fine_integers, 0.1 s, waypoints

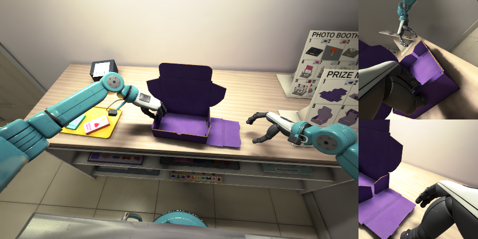R 472 -255 72, 3 50 -87, 99 9 9, 66, tips 15 6 125, 21 87 126, 4 88 125. L 521 128 52, 7 -16 -98, -4 99 -16, 3, tips 14 -37 123, 20 -54 125, 5 -56 125. Base. Head 5 54. Camera 152 6 564, 58 5 -81, 8 -100 0
47198,-25456,7250,-18330,-20651,-5811,6592,1533,626,12467,2122,8678,12551,428,8759,12509,52147,12841,5229,-623,30675,-2489,337,1414,-3653,12325,2040,-5354,12499,530,-5626,12531,0,0,0,793,9484

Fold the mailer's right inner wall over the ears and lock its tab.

46863,-26285,6250,-19239,-19669,-5721,6541,1526,622,12467,2145,8664,12539,427,8739,12506,52115,13240,4829,-656,30654,-3303,0,2024,-7150,10522,1911,-3032,11218,505,-4182,11787,6,55,1,656,9527
